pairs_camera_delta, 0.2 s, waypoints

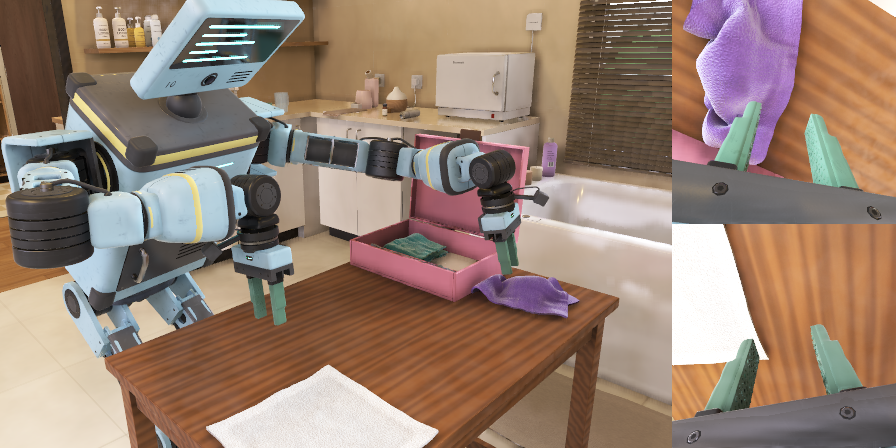R -115 155 977, 11 97 21, -68 -8 73, 46. L 369 86 1200, 23 95 19, -53 29 -80, 39. Base. Camera 1287, -3 -95 -31

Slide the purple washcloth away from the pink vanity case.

R: position x=+0 y=+0 z=+0 rotation rx=-0.4 ry=+0.2 rz=-0.4 | L: position x=+6 y=+41 z=+15 rotation rx=+4.0 ry=+4.4 rz=+1.4 grip=-5 | base forward=+0 left=+1 turn_left=+0.0
